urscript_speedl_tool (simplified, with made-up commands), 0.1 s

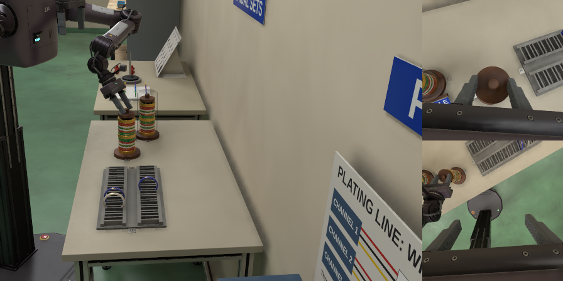R -456 310 1661, 0 100 0, -26 0 -96, 110. L -313 661 1865, 55 82 -16, -29 0 -96, 50. Base. Camera 858, 2 39 92, 100 -5 0

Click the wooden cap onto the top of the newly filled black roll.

right: speedl(in_tool([0.000, 0.000, 0.000, 0.00, 0.00, 0.00]), a=5)
right: rq_move(0)
left: speedl(in_tool([0.019, 0.002, -0.017, 0.00, 0.00, 0.00]), a=5)
left: rq_move(93)
set_base([0.000, 0.000, 0.00])
